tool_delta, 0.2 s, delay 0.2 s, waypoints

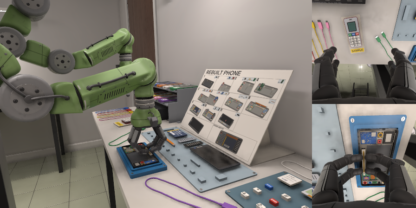R -41 280 617, 0 100 0, -93 0 -37, 3, tips 18 -9 130, 18 9 130, -18 9 131, -18 -10 130. L -145 130 997, 0 100 0, 36 0 -93, 126, tips 18 74 147, 18 -74 147, -18 -74 147, -18 74 147. Base. Camera 303, -1 19 98, 100 5 0

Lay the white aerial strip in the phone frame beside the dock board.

R500500503500500500498t500502499i500498499m500497498r500503499 L500500500500500500500 B500500500
